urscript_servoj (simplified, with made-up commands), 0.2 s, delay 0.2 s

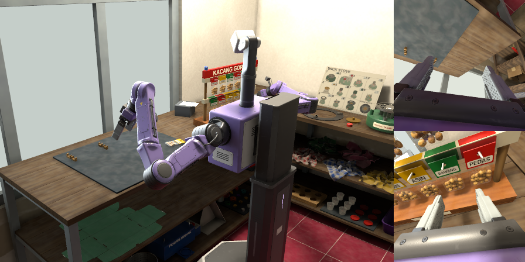R joints 106 111 77 82 109 46 -49, 454 -723 897, 86 -4 -50, -10 -99 -10, 61. L joints 154 106 73 132 -34 -149 104, 355 444 1032, 47 17 -87, -34 94 0, 94. Torso joints 614. Base. Camera -814 1353 1621, 60 -71 -37, -76 -65 1
right: servoj([1.8488, 1.9447, 1.3385, 1.4293, 1.8966, 0.8056, -0.8596])
right: rq_move(90)
left: servoj([2.6816, 1.8587, 1.2705, 2.3117, -0.5907, -2.6058, 1.8078])
left: rq_move(0)
set_torso([0.614])
set_base([0.000, 0.000, 0.0000])

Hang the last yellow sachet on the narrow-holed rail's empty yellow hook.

right: servoj([1.5971, 2.0742, 1.6053, 1.8716, 1.5771, 0.9534, -0.2396])
left: servoj([2.6816, 1.8567, 1.2730, 2.3097, -0.5876, -2.6065, 1.8082])
set_torso([0.613])
